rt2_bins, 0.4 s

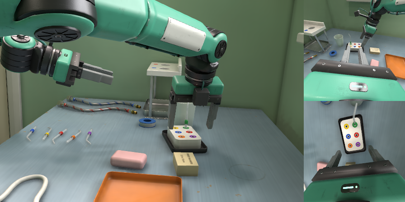R 811 -267 74, 11 26 -96, 92 -40 0, 88. L 645 -141 177, 90 -35 -26, -40 -90 -16, 26. Camera 300 -861 322, 54 81 -24, 84 -54 5

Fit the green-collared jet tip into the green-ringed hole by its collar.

0 121 112 166 128 128 128 50 128 128 128 128 128 128 196
